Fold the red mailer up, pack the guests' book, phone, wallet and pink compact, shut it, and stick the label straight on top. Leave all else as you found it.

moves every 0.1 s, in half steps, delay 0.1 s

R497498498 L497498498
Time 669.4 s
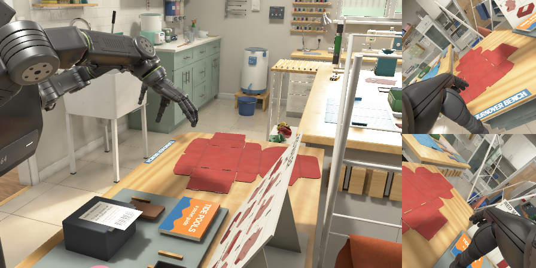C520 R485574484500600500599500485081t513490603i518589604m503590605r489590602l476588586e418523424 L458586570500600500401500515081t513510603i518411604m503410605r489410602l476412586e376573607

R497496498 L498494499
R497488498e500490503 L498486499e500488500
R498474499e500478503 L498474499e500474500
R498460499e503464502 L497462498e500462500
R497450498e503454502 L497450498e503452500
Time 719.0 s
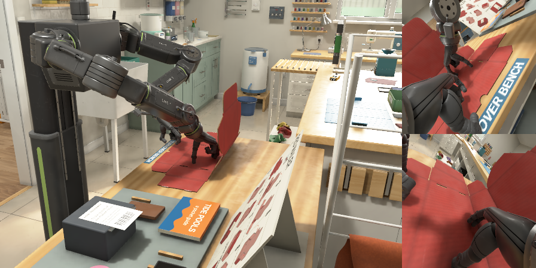C520 R505627543501600500583499556071t512496604i520581605m505579604r492534555l482533550e439546486 L474627568511599492422514561030t513490591i513431591m505464563r492466555l482467550e487560647

hold
Rt502505501m501504503
hold
Rm501505503
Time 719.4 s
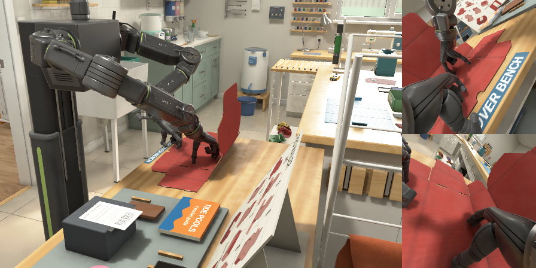C520 R505627543501600500583499556071t512496604i520581605m505579604r492534555l482533550e439546486 L475629568511599492422514561030t513490591i513431591m505464563r492466555l482467550e487560647

Rt502505500
Rt502505500 L504500498
hold
Rt502506501
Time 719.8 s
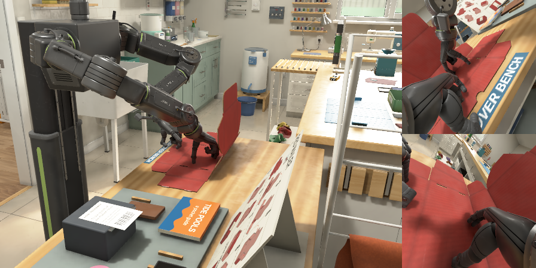C520 R505627543502600501583498556071t512497604i520581605m505580605r492534555l482533550e439546485 L474629568511599492422514561030t513490591i513431591m505464563r492466555l482467550e487560647

Rm500505502 L504500498
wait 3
Rt502507502 L504502501
Rm501506502 L506506502
L508508503498498499500
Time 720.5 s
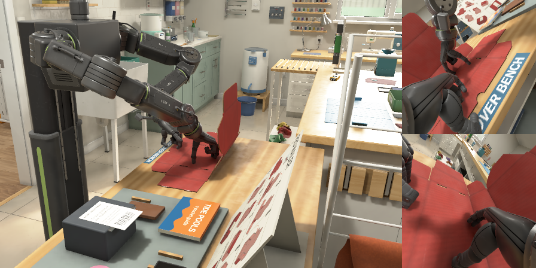C520 R505627543502600501583498556070t512497604i520581605m505580605r492534555l482533550e439546485 L475629568511599492422514561030t513490591i513431591m505464563r492466555l482467550e487560647

L505508504
Rt503507501 L503508502
L503508500
L503502500
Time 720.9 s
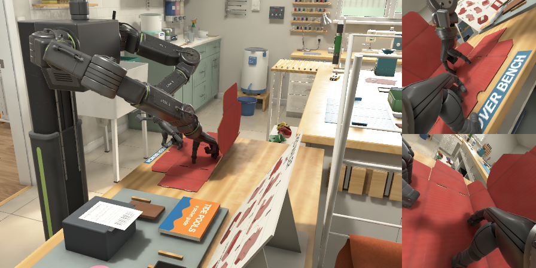C520 R505627543502600501583498556070t512498605i520581605m505580605r492534555l482533550e439546485 L475630568512599491422515560030t512490591i513431591m505464563r492466555l482467550e486561647

hold
Rt503506500m501506501
R497532500 Lt501500500
Rm500506501
hold
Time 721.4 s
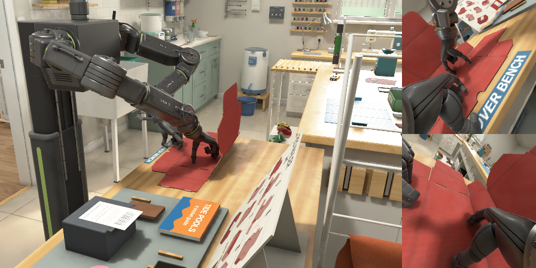C520 R505627543502600501583498556070t512498604i520581605m505581605r492534555l482533550e439546485 L475630568512599491422515560030t513490591i513431591m505464563r492466555l482467550e486561647

hold
L503500500500500503500
L506500499500502503500
L508500499
L512502497
L515502496
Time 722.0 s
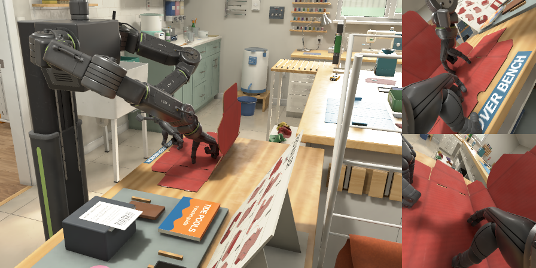C520 R505627543502600501583498556070t512498604i520581605m505581605r492534555l482533550e439546485 L476630568511599491422514561030t513490591i513431591m505464563r492466555l482467550e486560648

Rt503507501 L515502496
Rt503507502 L514502498
L512502497
L512500497
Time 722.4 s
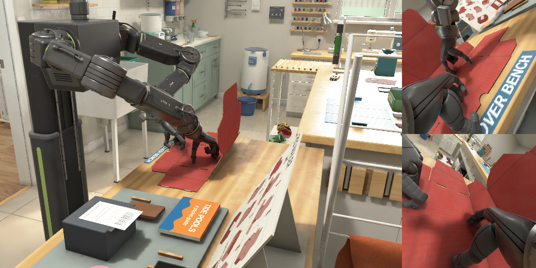C520 R505627543502600501583498556070t512498604i520581605m505581605r492534555l482533550e439546485 L478630567510599491422514561030t513490591i513431591m505464563r492466555l482467550e487560648

Rt503507501 L514502495
L503502500t499499500
Rt504507501 Lt498497499
hold
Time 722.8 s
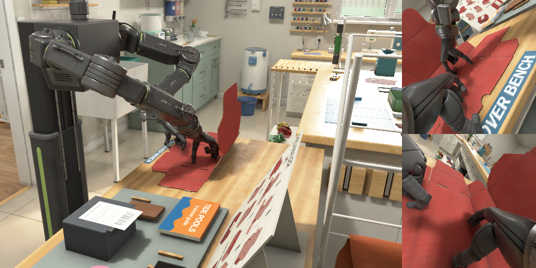C520 R504627543501600500583499556070t512498605i520581605m505581605r492534555l482533550e439546486 L479630567510599491422514561032t514492591i513431591m505464563r492466555l482467550e487560648

hold
Lt498498499
Lt498498499
hold
L506502499
L508502499t498498499
hold
L510500497t498497499
L508498499
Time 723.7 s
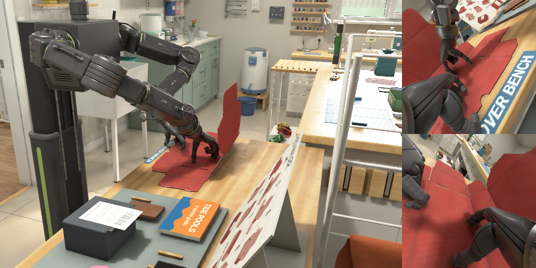C520 R504627543501600500583499556070t512498605i520581605m505581605r492534555l482533550e439546486 L478630567510599491422513561031t513491591i513431591m505464563r492466555l482467550e487560648

Rt505507500m501505501 L508496499
L508494499
L510492497
Rt505506501m501505502 L510488497t497496498
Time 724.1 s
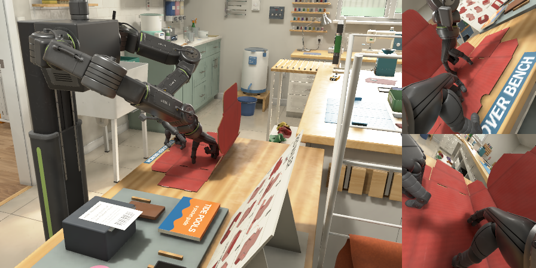C520 R504627543501600500583499556070t512498604i520581605m505581605r492534555l482533550e439546486 L478629567510599491422513561031t513491592i513431591m505464563r492466555l482467550e487560648

L512484497
Rm501504502 L515480496t497496497
L516476495
L519474494t498495497
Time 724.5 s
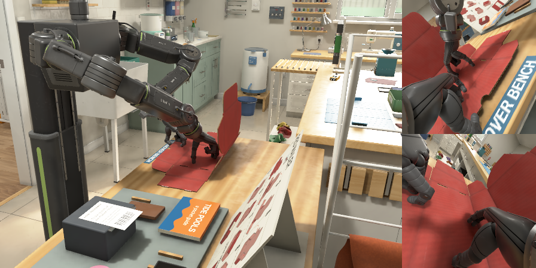C520 R505627543502600500583499556070t513498604i520581605m505581605r492534555l482533550e439546486 L479626567510599491422513561031t513491592i513431591m505464563r492466555l482467550e487558649

L520474493
Rm502504502 L518478496500500500500t500500499
L515478496t501503501e505478496
L516480495t502504501
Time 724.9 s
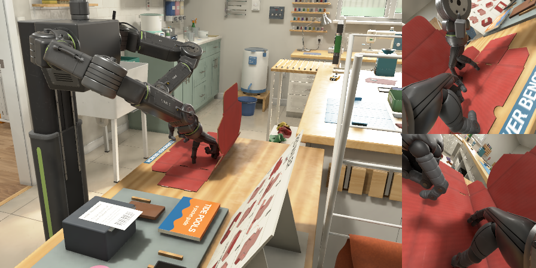C520 R505627543502600501583498556070t513498604i520581605m506581605r492534555l482533550e439546485 L482621566511599491422514561026t511486590i513431591m505464563r492466555l482467550e488555649

Rt503506502 L519480494
Rm501504502 L520482493
L518482496
L495488506
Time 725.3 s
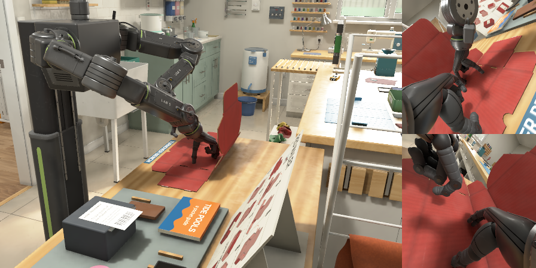C520 R505627543501600500583498556070t513498605i520581605m506580605r492534555l482533550e439546485 L485618565511599491422514561030t513490591i513431591m505464563r492466555l482467550e489551649

Rt502503500i500499500m500503501 L471496518
Rt500505501i500497501m500498501r500500499 L463518530500500497500
Rt500509501i500495501m500495500r500500497l501500498 L468542536498500496500e490530517
Rt500509501m500496500 L475560536
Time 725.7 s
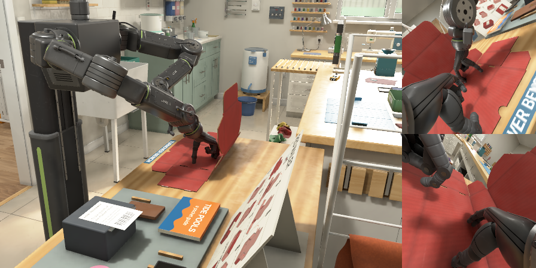C520 R505627543501600500583499556069t513497605i520579606m505580605r492534555l482533550e439546486 L481618568512599491422515561030t513490591i513431591m505464563r492466555l482467550e488552651

Rt500509501l501500498 L479562534497500498500
Rt501508501i500498500r500500498l500500498 L486544525
Rm501497501r500500498 L493522512
Rt501507501m501498501r500500498l500500498
